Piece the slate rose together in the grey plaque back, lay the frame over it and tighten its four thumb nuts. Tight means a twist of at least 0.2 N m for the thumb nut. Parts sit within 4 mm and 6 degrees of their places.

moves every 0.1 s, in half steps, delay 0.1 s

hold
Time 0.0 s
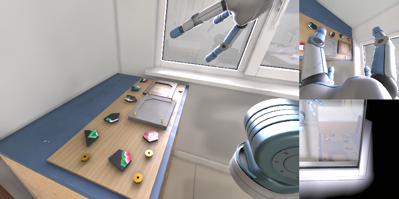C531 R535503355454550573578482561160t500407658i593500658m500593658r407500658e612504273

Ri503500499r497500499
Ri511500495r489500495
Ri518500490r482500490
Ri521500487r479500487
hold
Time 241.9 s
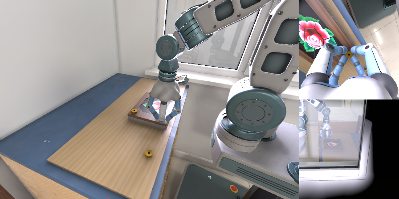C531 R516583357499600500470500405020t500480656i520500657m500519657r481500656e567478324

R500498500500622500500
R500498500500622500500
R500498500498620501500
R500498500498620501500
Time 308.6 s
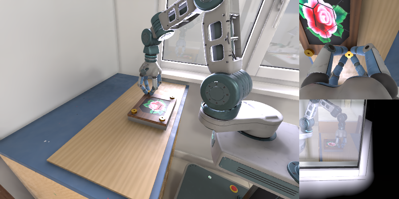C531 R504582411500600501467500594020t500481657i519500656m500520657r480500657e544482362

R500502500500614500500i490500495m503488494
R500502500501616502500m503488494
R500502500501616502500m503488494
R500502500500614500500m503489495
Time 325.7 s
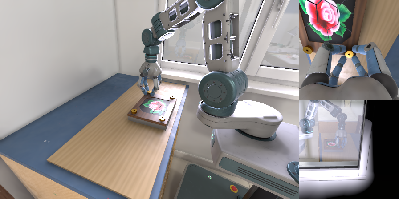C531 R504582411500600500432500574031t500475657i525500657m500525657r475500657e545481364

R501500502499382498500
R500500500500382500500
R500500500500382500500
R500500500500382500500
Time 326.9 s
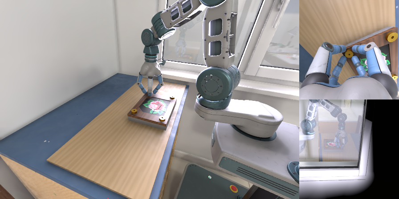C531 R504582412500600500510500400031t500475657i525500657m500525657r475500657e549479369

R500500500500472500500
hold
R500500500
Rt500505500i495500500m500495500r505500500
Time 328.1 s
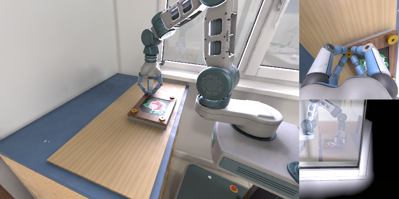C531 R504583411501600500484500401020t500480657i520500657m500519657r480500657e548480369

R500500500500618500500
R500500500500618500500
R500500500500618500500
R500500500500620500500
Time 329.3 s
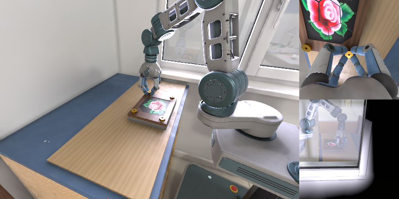C531 R504583411500600500463500593020t500480657i519500657m500519657r480500657e545482364

R500500500500618500500
R502500499500618500500
R502500499500618500500
R500500500500618500500e495508489
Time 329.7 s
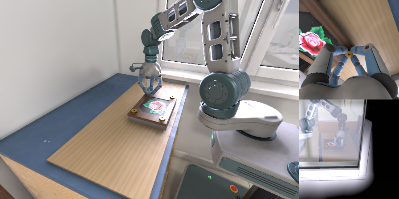C531 R504583411501600500547500588020t500480657i520500657m500519657r480500657e544482363

R500500500503618501500
R500500500503618501500
R500500500500618500500
R500500500500618500500
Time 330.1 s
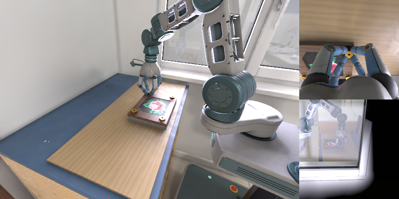C531 R504583411500600500598500521020t500480657i519500657m500519657r480500657e543484362

R500500500500618500500
R500500500500610500500
R500500500500570500500
R500500500502528499500
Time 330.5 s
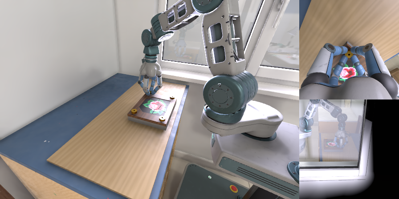C531 R504583411500600500587499451020t500480657i520500657m500519657r480500657e543484362

hold
hold
R500500500500496500500t500505498i493500497m500492496r508500497
R500498500500488500500t500502499i497500499m500497499r503500499
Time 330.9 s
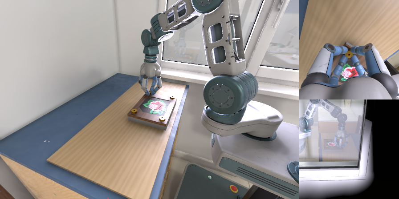C531 R504583411501600500586499450020t500480657i520500657m500519657r480500657e543484361

R500498500500450500500t500499500i501500500m500501500r499500500
R500498500500408500500t500497500i503500500m500503500r497500500
R500498500498386501500t500497500m500503500r497500500
R500500500498380501500i502500500
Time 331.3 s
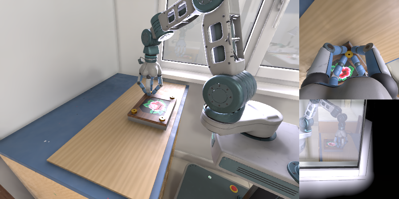C531 R504583411500600500600500503026t500477657i522500657m500522657r478500657e543483362

R501500502500380500500
R500500500500382500500t500499500i502500500m500502500r499500500
R500500500499382498500t500499500r498500500
R500500500499382498500e500500500
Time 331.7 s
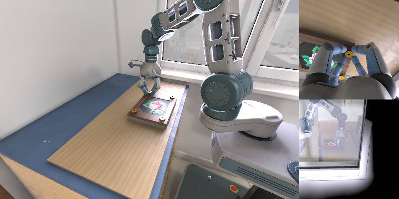C531 R504583412501600500562499579029t500476657i524500657m500524657r476500657e544482363

R500500500500382500500t500499500i501500500m500501500
R501500497500382500500
R501500502499382498500
R501500502499382498500
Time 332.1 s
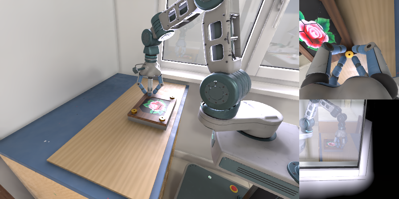C531 R504583412501600501480499598031t500475657i525500657m500525657r475500657e544482363

R500500500498382501500
R500500500498382501500
R500500500500382500500
R500500500499382498500e499500503
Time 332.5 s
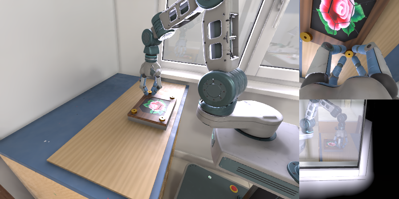C531 R504583411500600500412500548031t500475657i525500657m500525657r475500657e546481365

R500498500499382498500
R500500500500382500500
R500500500500382500500
R500500500500382500500
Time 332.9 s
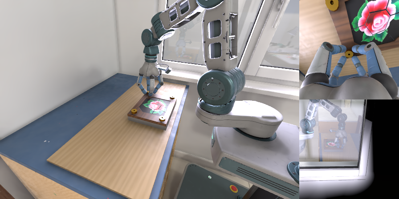C531 R504583411500600500403500474031t500475657i525500657m500525657r475500657e546481366

R500500500500382500500
R500500500500382500500
R500500500500382500500
R500500500500382500500e503498507
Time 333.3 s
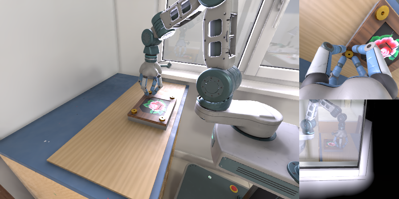C531 R504583411500600500467500406031t500475657i525500657m500525657r475500657e548480368

R501500502500382500500
R500498500500390500500
R500500500500430500500
R500500500500474500500
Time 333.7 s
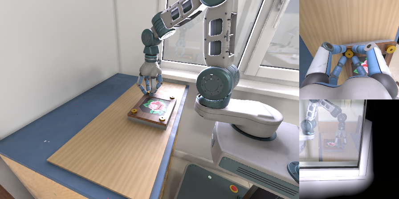C531 R504583412500600500538500408031t500475657i525500657m500525657r475500657e549479370

hold
hold
R500500500500502500500t500503500i496500500m500495500r504500500
R500500500500504500500
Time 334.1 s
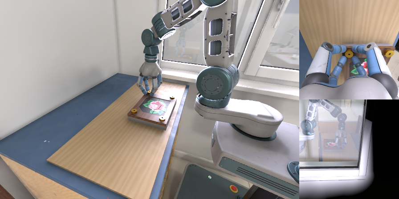C531 R504583411500600500540500408030t500476657i524500657m500524657r476500657e549479370

R500502500500504500500t500503500i496500500m500495500r504500500
R500502500500512500500t500503500i496500500m500496500r504500500
R500500500500550500500t500503501i499500500m500500499
R500500500500592500500t500501499i496500498m500495497r504500498
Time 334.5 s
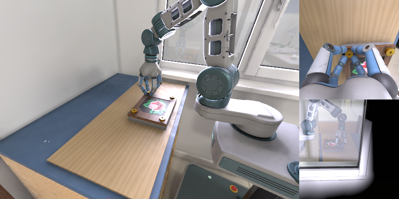C531 R504583411500600500532500405023t500479657i521500658m500521658r479500658e549479370

R500500500500614500500t500503498i492500496m500490496r508500496
R500500500500618500500t500506496i488500494m500487494r511500494
R501500502500618500500i489500495m500489495r510500495
R501500502500620500500
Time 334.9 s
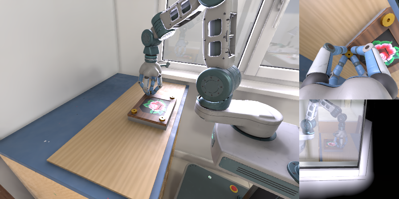C531 R504583411500600500444500417020t500480656i520500657m500519657r481500657e547480368

R500498500502620499500
R500498500502618499500e491506484
R500500500500618500500
R500500500500618500500
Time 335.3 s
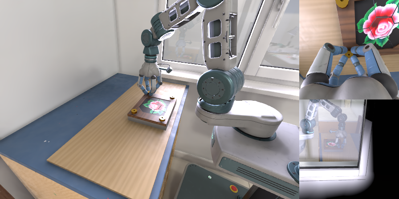C531 R504583411500600500400501490020t500480656i520500657m500519657r481500657e545481366

R502500499500618500500
R502498499500618500500
R500498500500618500500
R500500500500618500500
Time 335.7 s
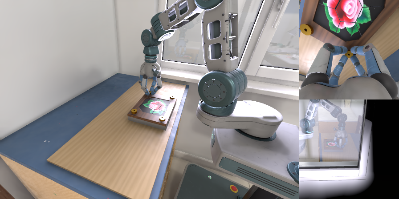C531 R504583412501600500428501569020t500480656i520500657m500519657r481500657e545482365

R500500500501618502500
R500500500501618502500
R500500500500618500500
R500500500500618500500
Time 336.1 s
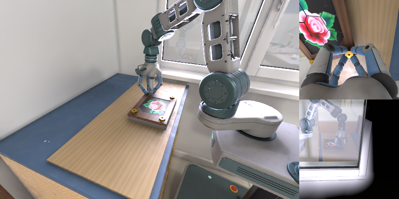C531 R504583412500600500506500600020t500480656i520500657m500519657r481500657e544482364

R500500500500618500500
R500500500500618500500
R500500500500618500500
R500500500502610499500
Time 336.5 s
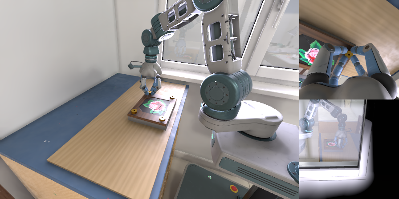C531 R504583412500600500580500560020t500480656i520500657m500519657r480500657e544483363

R500500500502572499500
hold
hold
hold
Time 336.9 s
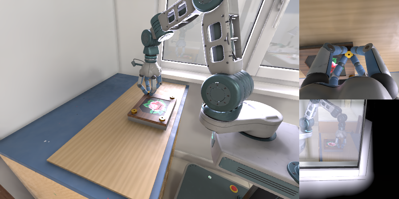C531 R504583412501600500595499532021t500479656i519500656m500519657r480500657e543483362

R500500500501518502500t500510496i484499492m500484492r517499491
R500500500501536502500t500514493i478499488m500478488r523499487
R500500500500544500500i478499487
R500500500500544500500
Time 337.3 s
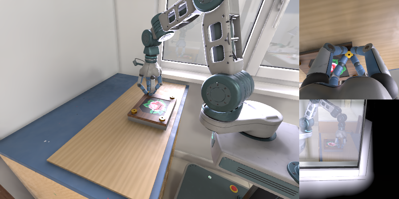C531 R504583412500600500599500517019t500481656i519500656m500518656r481500656e544483362

R500500500500544500500m500478487
R500500500500544500500
R500500500500546500500
R500500500500544500500
